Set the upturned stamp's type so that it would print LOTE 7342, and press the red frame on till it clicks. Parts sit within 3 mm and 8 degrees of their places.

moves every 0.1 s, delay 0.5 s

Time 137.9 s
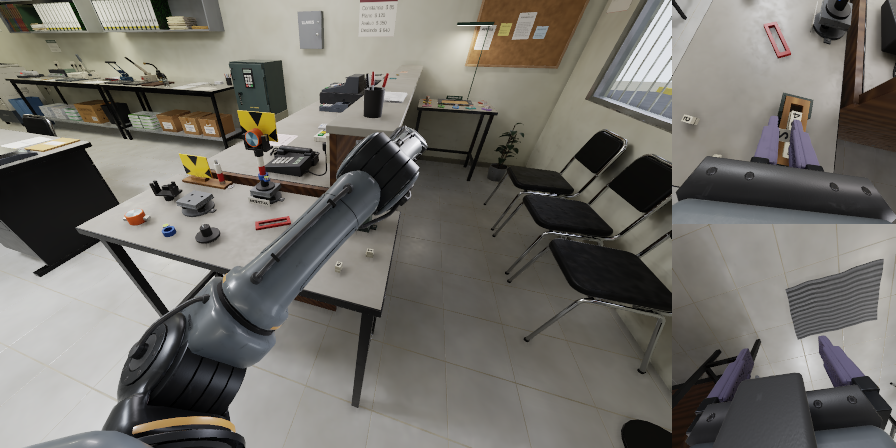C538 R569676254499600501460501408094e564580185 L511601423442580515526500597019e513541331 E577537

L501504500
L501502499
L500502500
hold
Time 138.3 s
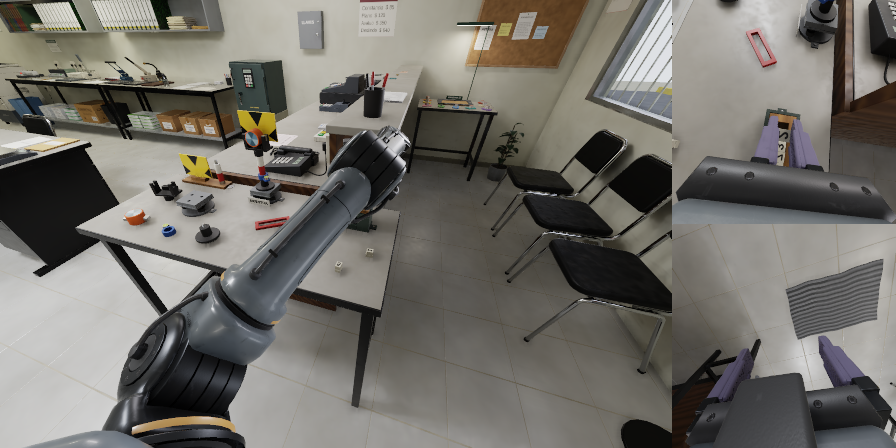C538 R569676254499600501460501408094e563580185 L504604429443580518531500595019e510542334 E577537

L500501500
hold
hold
L496500500
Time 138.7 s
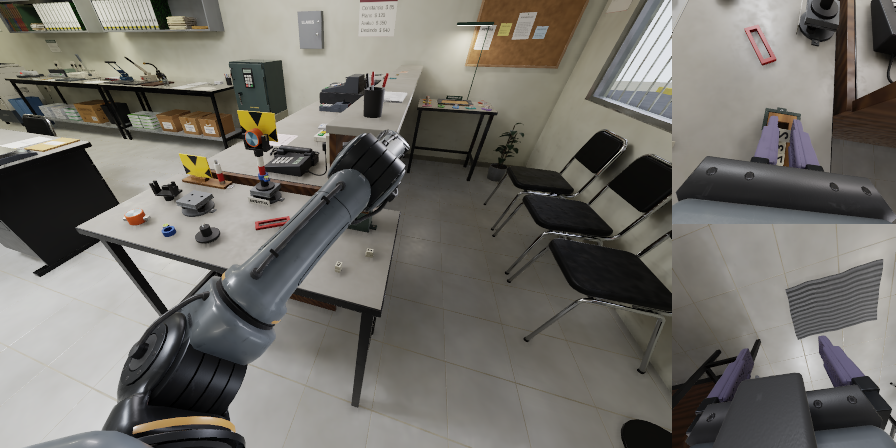C538 R569676254499600501460501408094e563580185 L504606430443580518531500595019e510543335 E577537

L492501501
L491501502
L492502502
L495504501
L498506501
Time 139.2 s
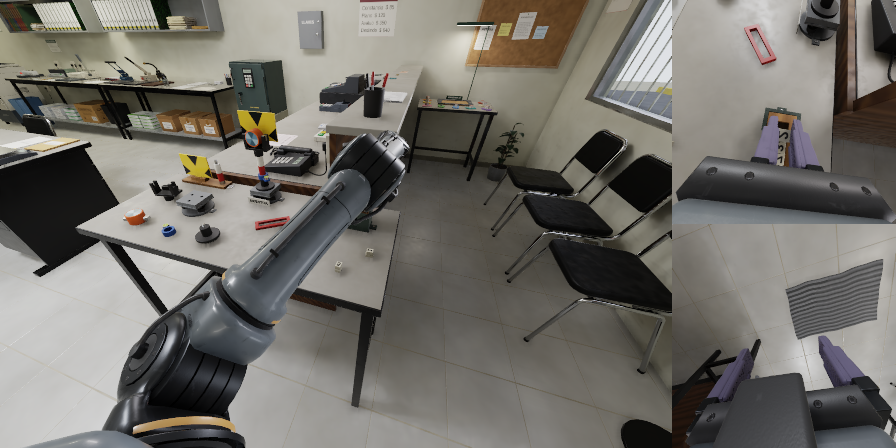C538 R569676254499600501460501408094e563580185 L504606430443580518531500595019e510543335 E577537

L500507500
L501507499
L501507500
L501506500
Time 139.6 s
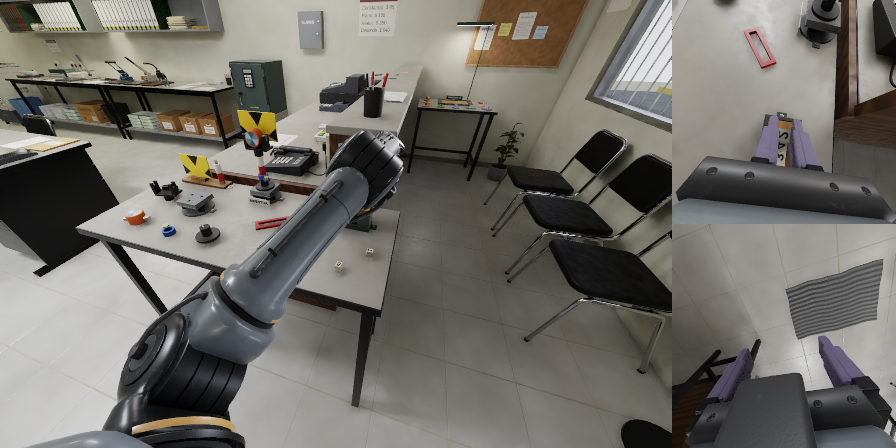C538 R569676254499600501460501408094e563580185 L501607430443580518531500595019e509542335 E577537

L500505500
L499505500
L499506499
L500505499
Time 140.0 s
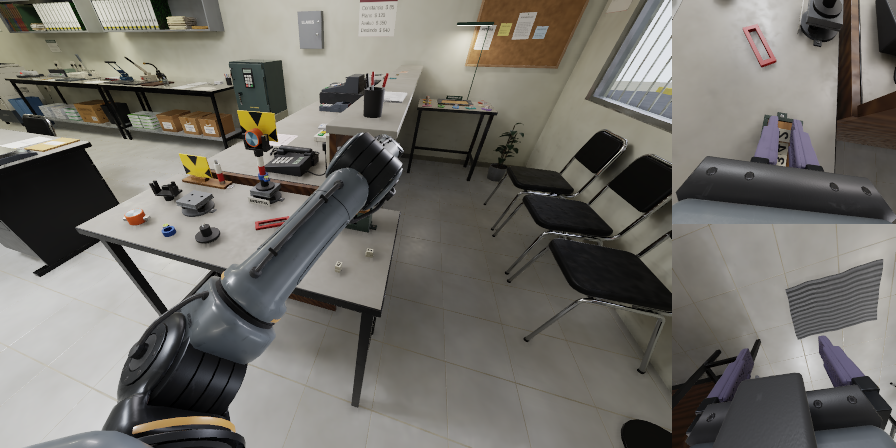C538 R569676254499600501460501408094e563580185 L500610430443580518531500595019e510543336 E577537

hold
L500501500
hold
hold
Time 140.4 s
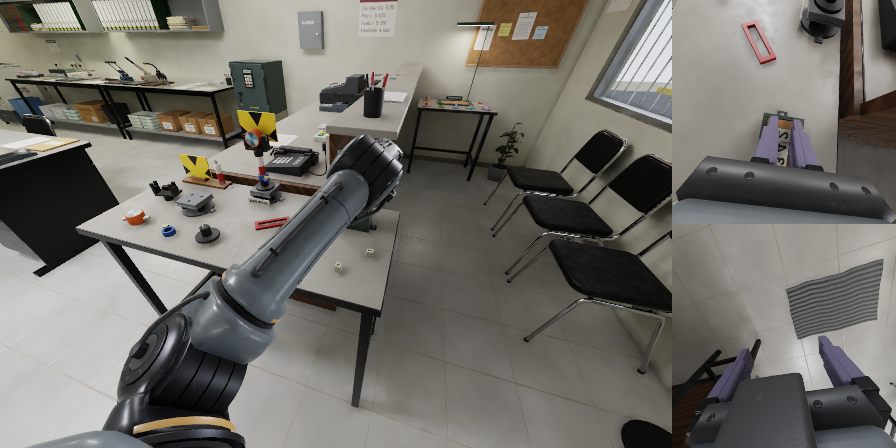C538 R569676254499600501460501408094e563580185 L501612430443580518531500595019e510544336 E577537

L500501500500500500540
L500501500500500500540
L500501500500500500540
L500501500500500500540
L500500500500500500537
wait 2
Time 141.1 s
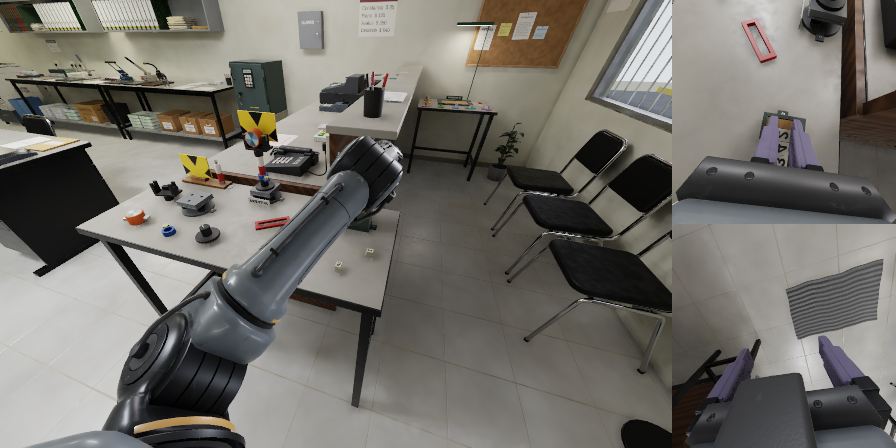C538 R569676254499600501460501408094e563580185 L501613430443580518531500595019e510545336 E577537

hold
L499493500
L497481500500499500500
L484477499500496500500
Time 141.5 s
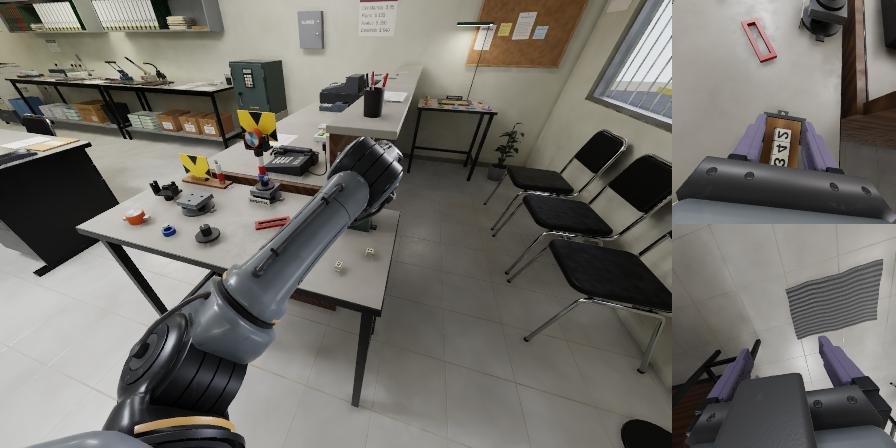C538 R569676254499600501460501408094e563580185 L501614430443580518531500595056e510545336 E577537

L462483498500492500500
L446492497500488500500
L441497496500487500500
L441499495500487500500
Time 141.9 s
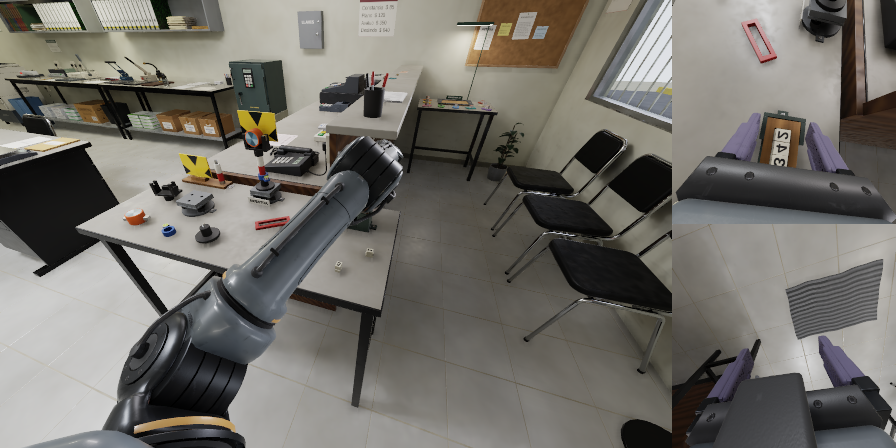C538 R569676254499600501460501408094e563580185 L500613430443580518531500595064e510544336 E577537

L442500495500487500500
L442500496500487500500
L441500496500486500500
L446509496500486500500
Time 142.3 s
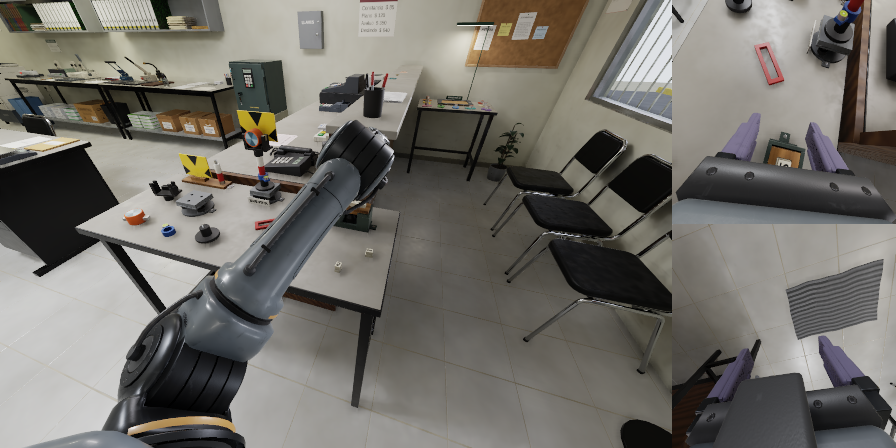C538 R569676254499600501460501408094e563580185 L486605429441580512520500598064e505538337 E577537

L455523496500485500500
L470534496500486501500
L488539498500490501500
L499534499500494500500
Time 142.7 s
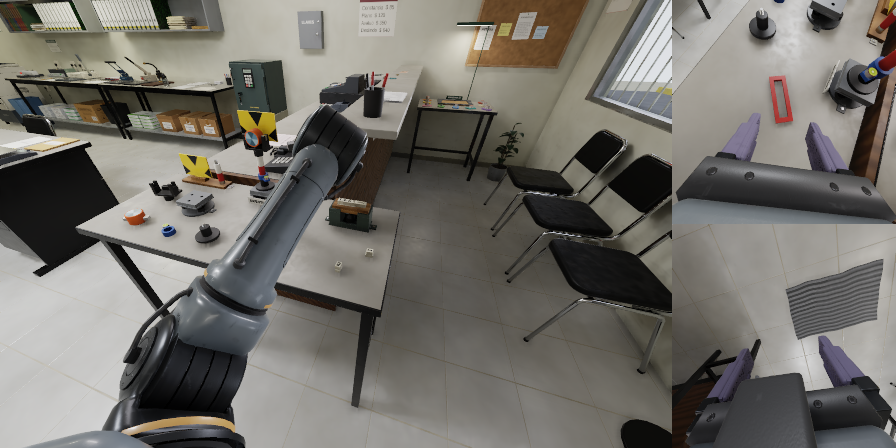C538 R569676254499600501460501408094e563580185 L459605428441580500500500600064e495535342 E577537

L501523500
L501512501
L500506500
L500504500
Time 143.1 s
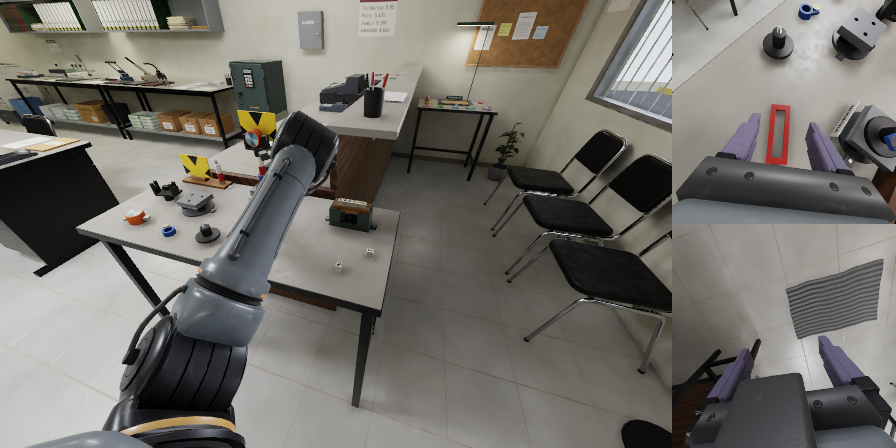C538 R569676254499600501460501408094e564580185 L439614426442580486477500597064e485540350 E577537

hold
hold
L500500500
hold
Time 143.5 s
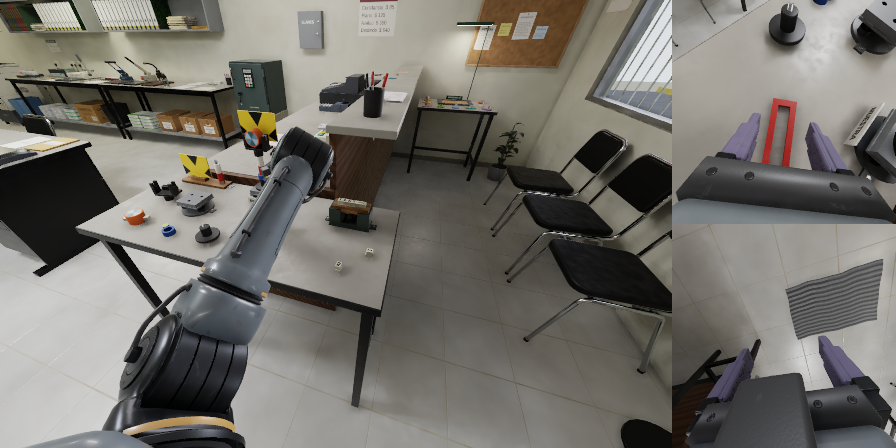C538 R569676254499600501460501408094e563580185 L439625426443580483472500596064e484546353 E577537

hold
L500511499
L499521499
L499520499
L500515500
L500508500
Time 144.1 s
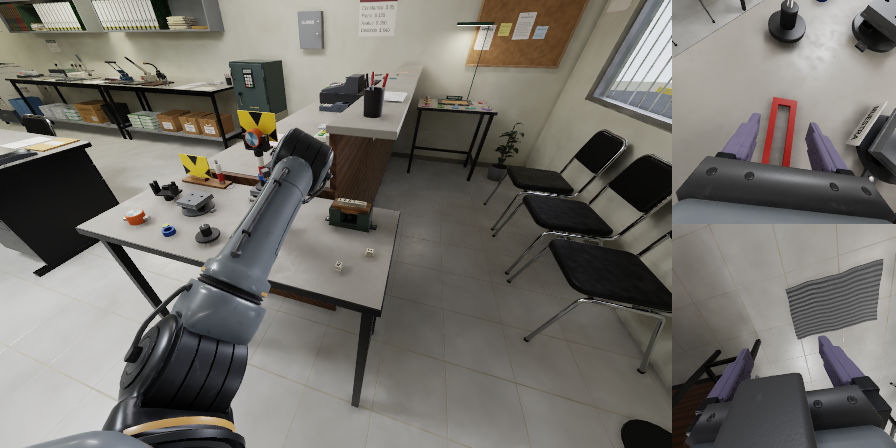C538 R569676254499600501460501408094e563580185 L439626426443580483472500596064e484546354 E577537

hold
hold
L500500500
L500500500500500500460
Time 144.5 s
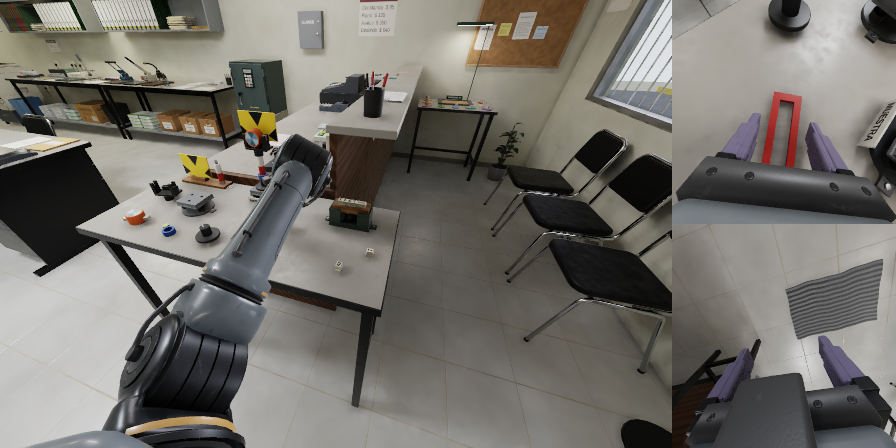C538 R569676254499600501460501408094e563580185 L439633425443580483472500596064e483549355 E577537

L500500500500500500460
L500500500500500500460
L500500500500500500460
L500500500500500500460
L500500500500500500490
L500498500500500500490
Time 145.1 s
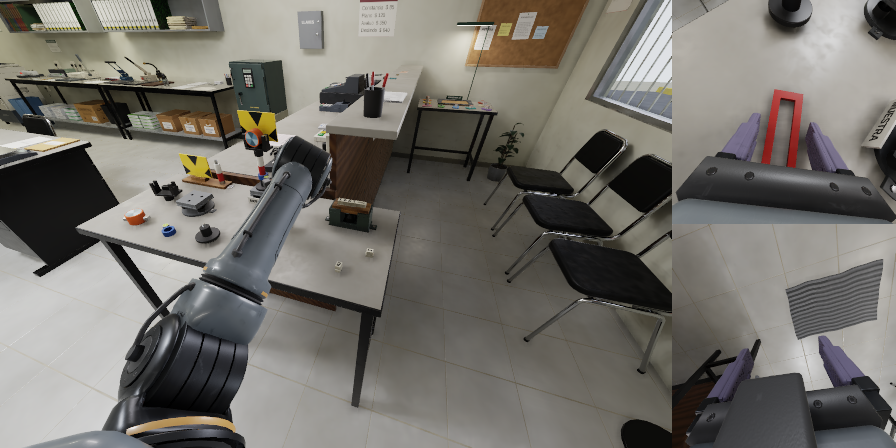C538 R569676254499600501460501408094e563580185 L439635425443580483472500596064e483550355 E577537

L500487500500500500490
L500472500
L501457501500503500500
L503447502500506500500
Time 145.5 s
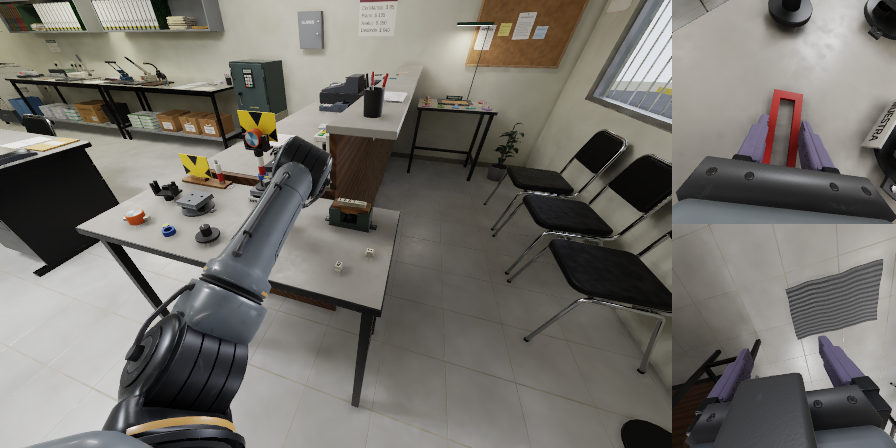C538 R569676254499600501460501408094e563580185 L439635425443580483472500596042e483550355 E577537

L513448502500510500500
L527457501500513501500
L544474501500513501500
L556491501500511500500
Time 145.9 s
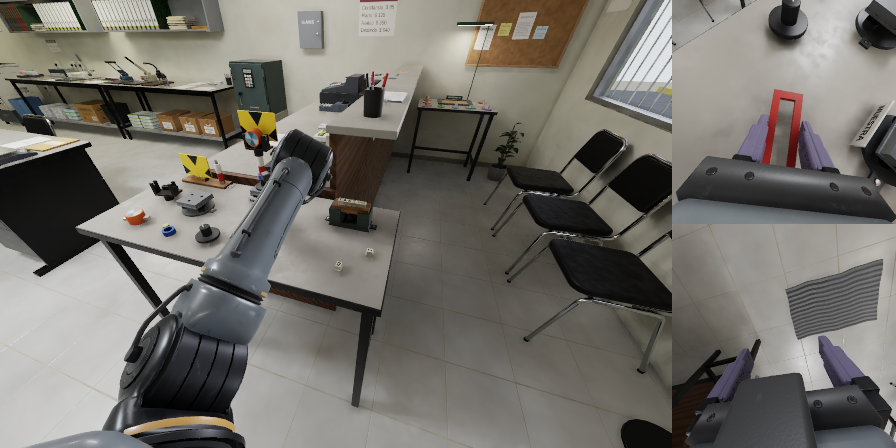C538 R569676254499600501460501408094e563580185 L439626425443580484473500596042e483547354 E577537

L560499501500511500500
L559501501500512500500
L559501502500512500500
L560500502500511500500
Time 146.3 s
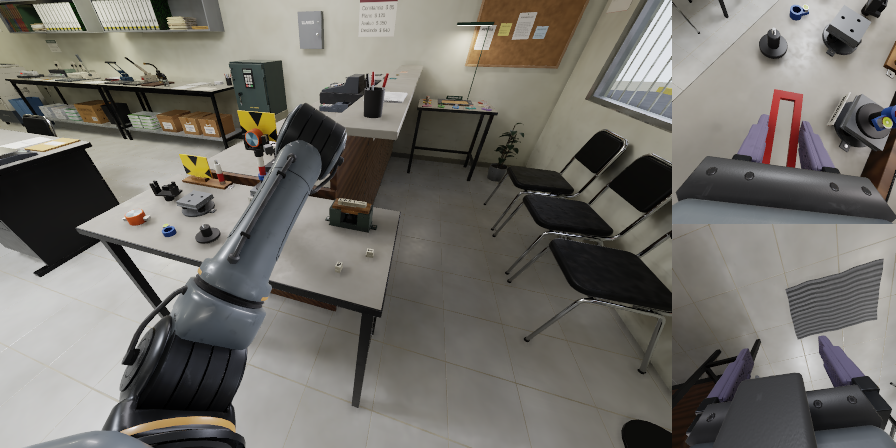C538 R569676254499600501460501408094e564580185 L448605426441580494489499599042e489535345 E577537

L560500501500511499500
L558500501500511499500
L550500501500509500500
L540501501500507500500
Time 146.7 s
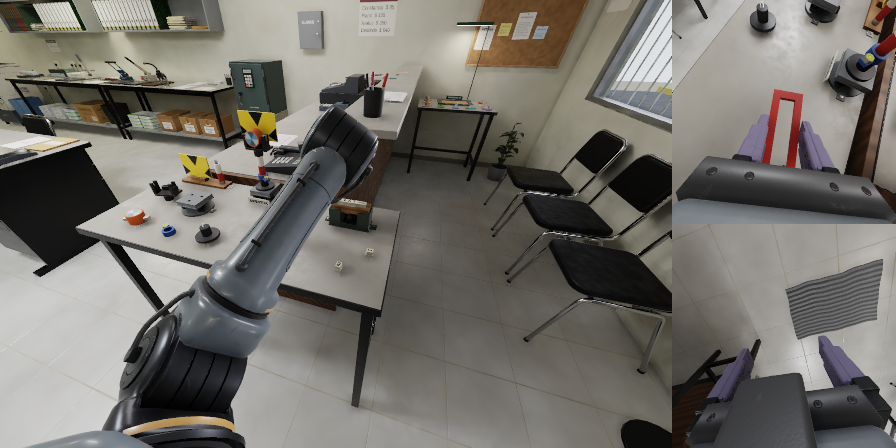C538 R569676254499600501460501408094e563580185 L474604427440580505507500600042e500535338 E577537

L526504501499505500500
L515507501500503500500
L506508501
L502508500
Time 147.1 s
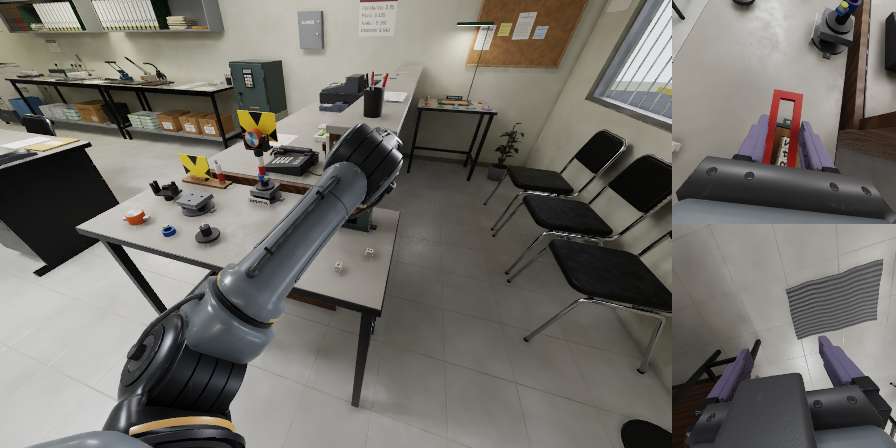C538 R569676254499600501460501408094e563580185 L500604427442580515524500597042e509539334 E577537

L500506500
L499503500
L500502500
hold
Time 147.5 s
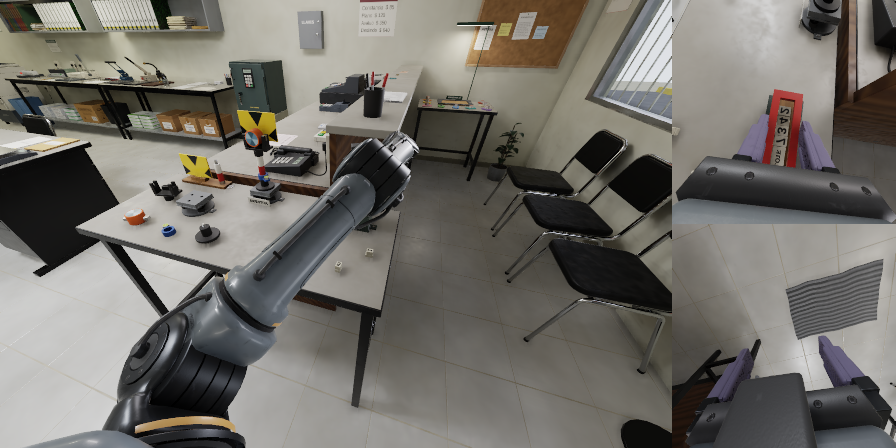C538 R569676254499600501460501408094e563580185 L511606427443580518530500595042e512545334 E577537

L500501500
hold
hold
hold
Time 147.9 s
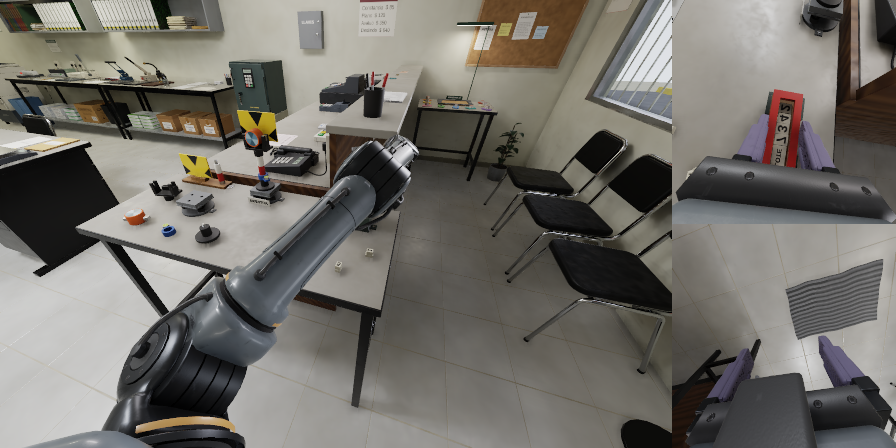C538 R569676254499600501460501408094e563580185 L511609427443580518530500595042e513546334 E577537

L499502500
L499503500500501499500
L500504500
L500504500500500500500
L500505500
L500505500
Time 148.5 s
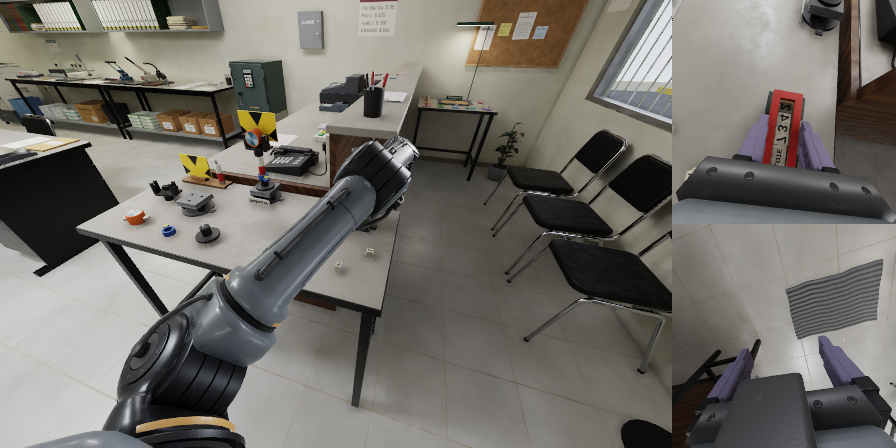C538 R569676254499600501460501408094e563580185 L511609427443580518530500595042e513546334 E577537

L500506500
L500506500
L500506500
L500507500
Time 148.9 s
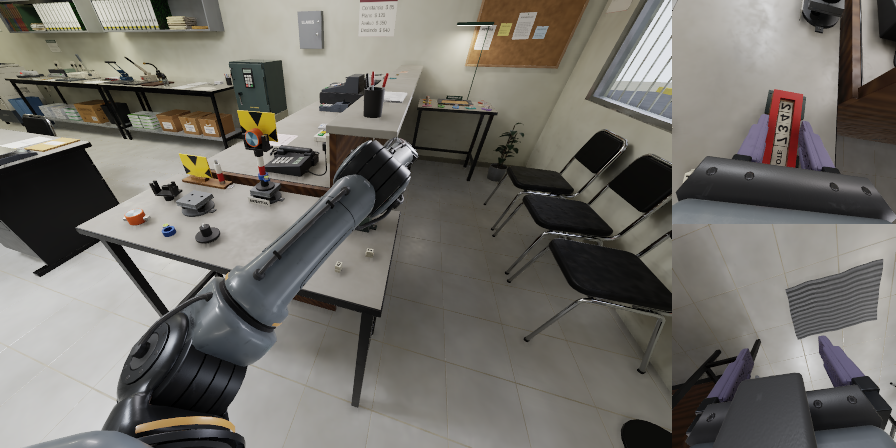C538 R569676254499600501460501408094e563580185 L511611427444580519531500595042e513546334 E577537

L500510500
L499513499
L499514499
L499514499
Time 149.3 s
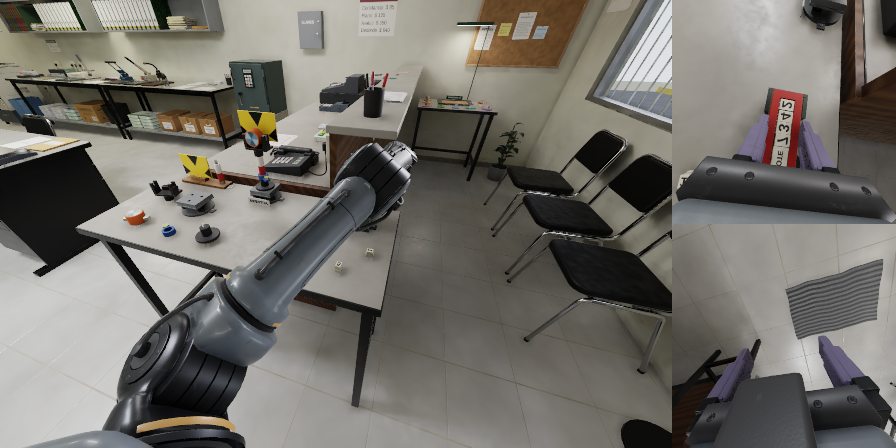C538 R569676254499600501460501408094e563580185 L511613427443580519531500595042e513547334 E577537

L500514500
hold
L500509500
L500505500
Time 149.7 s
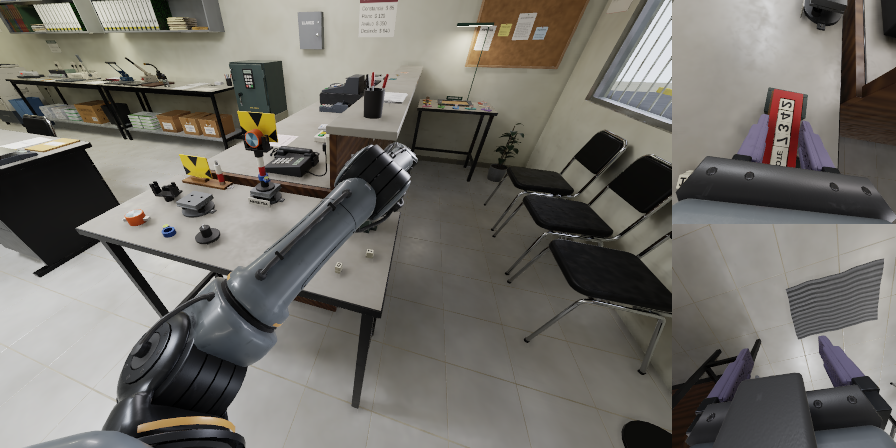C538 R569676254499600501460501408094e563580185 L511614427443580518530500595042e513547334 E577537

L500501500
L500499500
L500497500
hold
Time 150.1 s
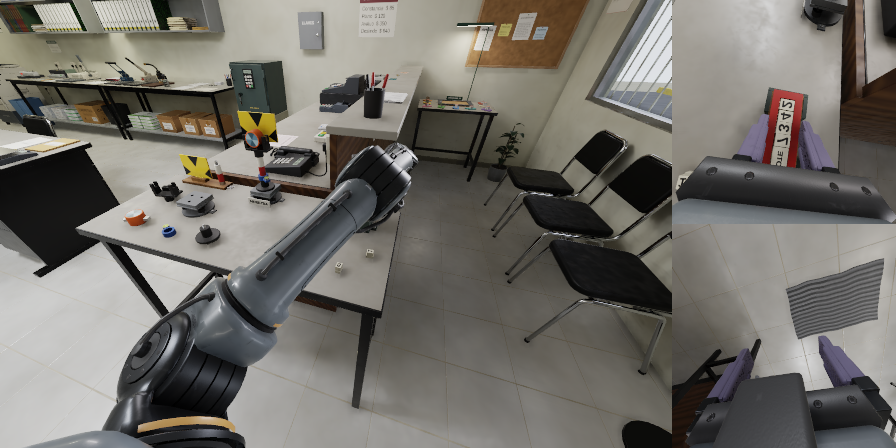C538 R569676254499600501460501408094e564580185 L511614427443580518530500595042e513548334 E577537

L501497500
hold
hold
hold
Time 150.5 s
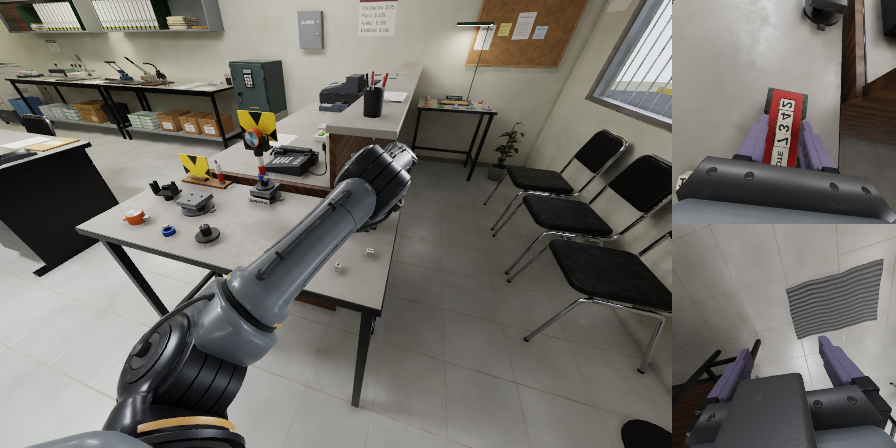C538 R569676254499600501460501408094e563579185 L510613427443580518530500595042e513547335 E577537

L500501500
L500502500
L500502500
L500502500
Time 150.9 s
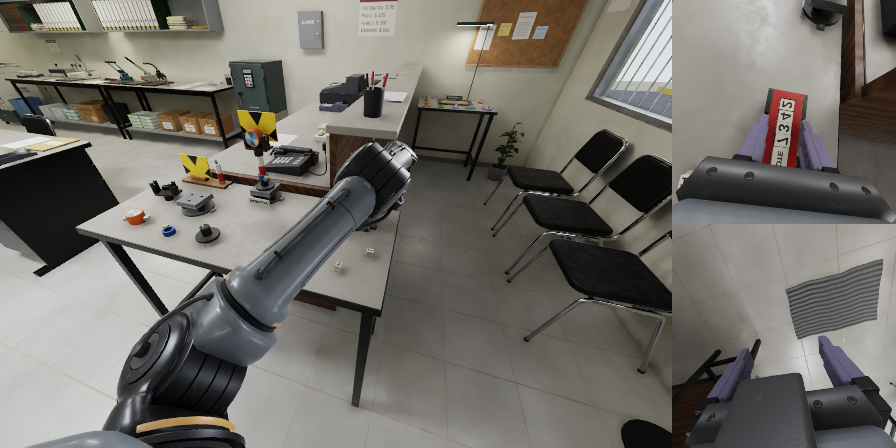C538 R569676254499600501460501408094e563579185 L511613427443580519531500595042e513546334 E577537

hold
hold
L500501500500500499527
hold
hold
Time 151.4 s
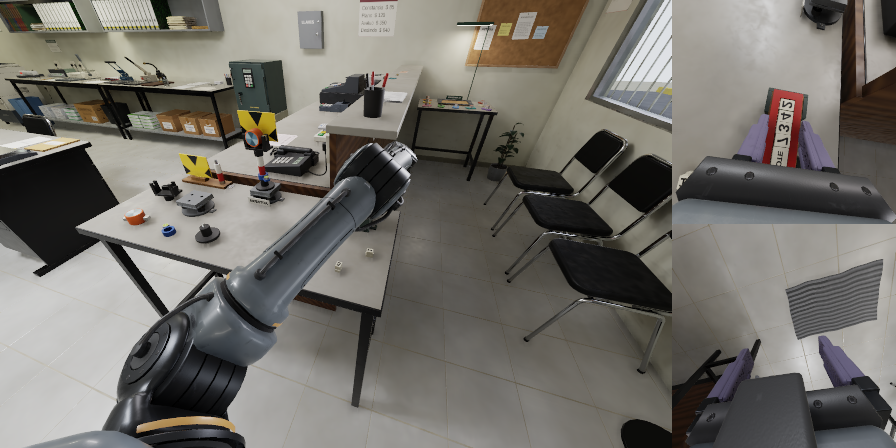C538 R569676254499600501460501408094e563579185 L510613427443580519531500595042e513547334 E577537

hold
hold
hold
L500498500
L500488500
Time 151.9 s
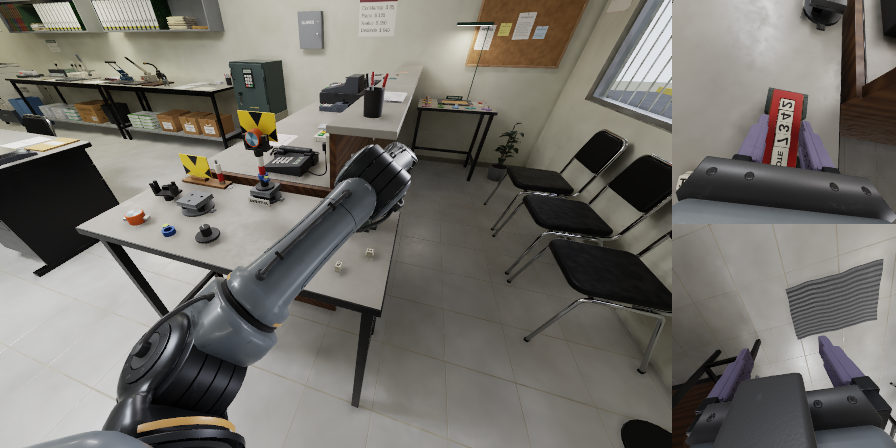C538 R569676254499600501460501408094e563580185 L511613427443580519531500595043e513547334 E577537

L500477498500502500500
L497473489500510500500
L492473479500519500500e505454456
L489480470500525500500
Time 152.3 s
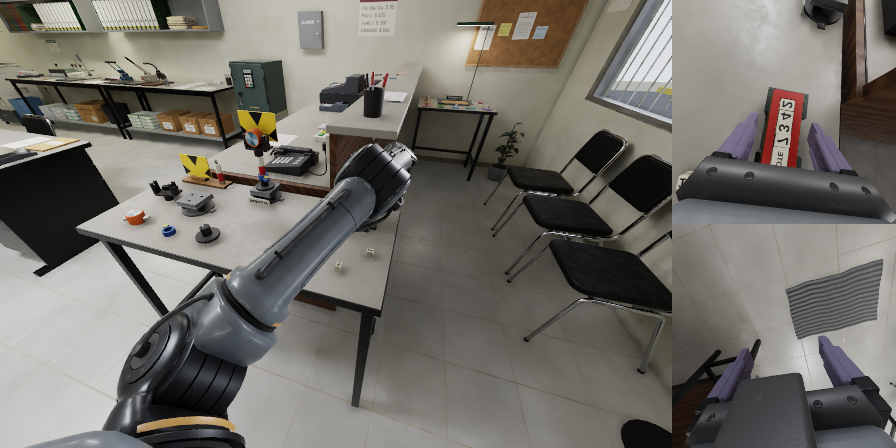C538 R569676254499600501460501408094e563580185 L511614427443580519531500595069e513547335 E577537

L487489466500528500500
L487494467500528501500
L489495470499525501500
L492495477499519500500
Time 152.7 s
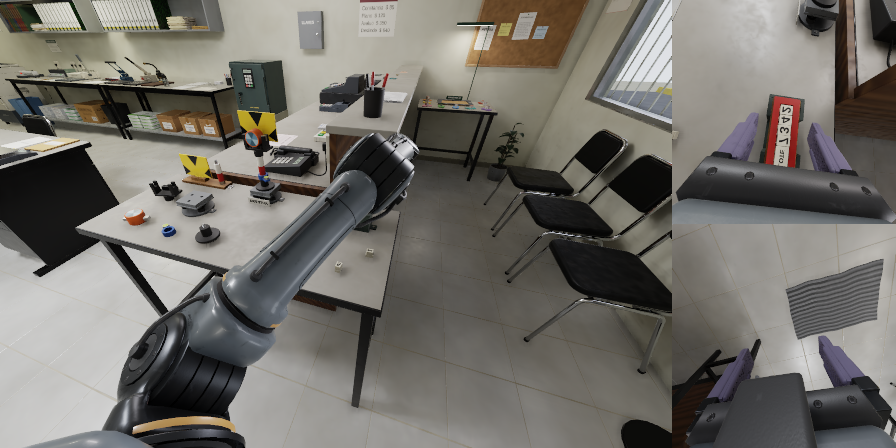C538 R569676254499600501460501408094e563580185 L510605425445580522537500593069e513539329 E577537

L494497485500512500500
L497499493500506500500
hold
hold
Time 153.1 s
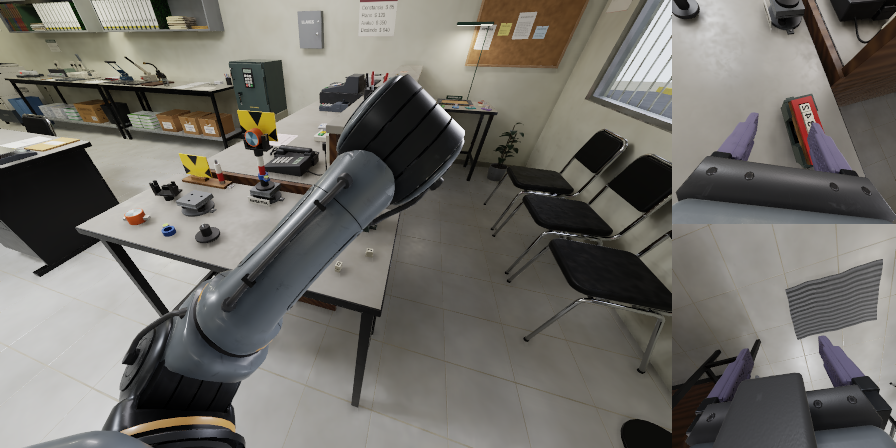C538 R569676254499600501460501408094e563579185 L505599412459580543572499570069e514521305 E577537

L500500500
hold
hold
hold
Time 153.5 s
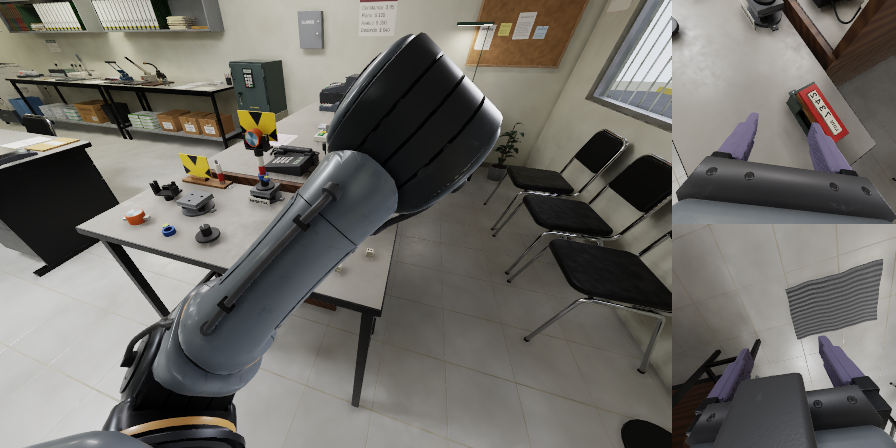C538 R569676254499600501460501408094e563579185 L502597404469580551585499553069e512515294 E577537

hold
hold
hold
hold
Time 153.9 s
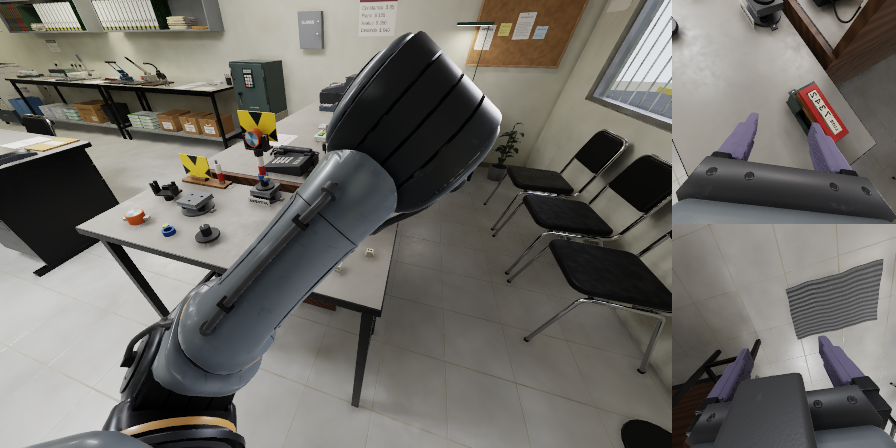C538 R569676254499600501460501408094e563579185 L502597404469580551585499553069e511515294 E577537

hold
hold
hold
hold
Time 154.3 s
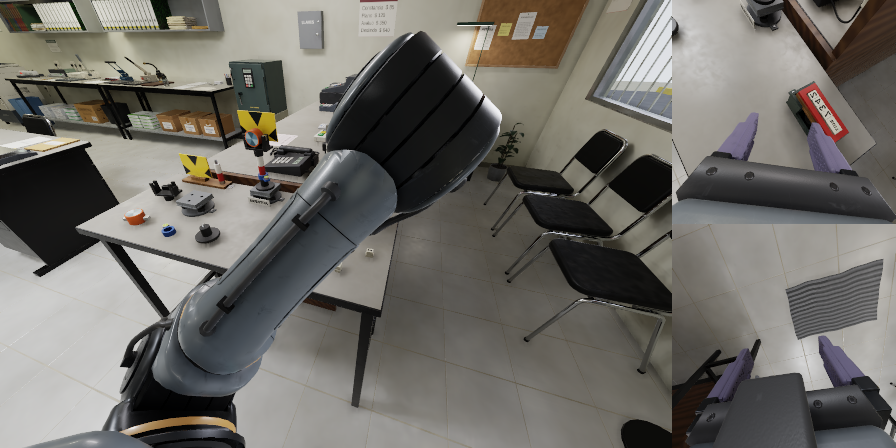C538 R569676254499600501460501408094e563579185 L502597404469580551585499553069e511515294 E577537

hold
hold
hold
hold
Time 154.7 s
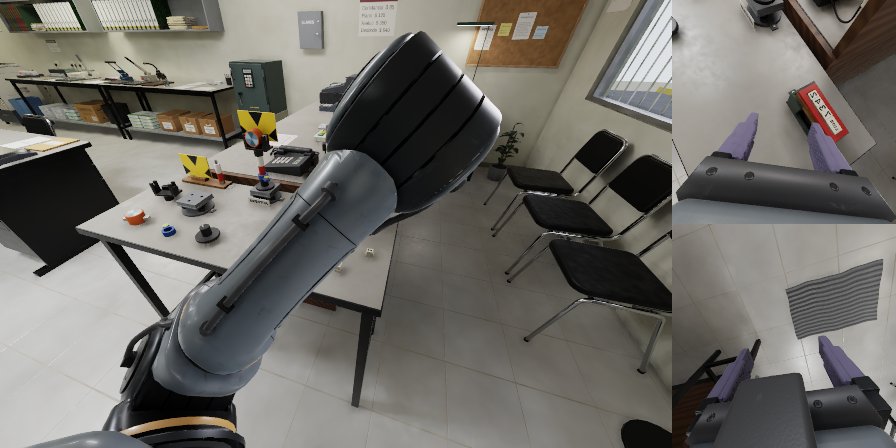C538 R569676254499600501460501408094e563579185 L502597404469580551585499553069e512515294 E577537

done
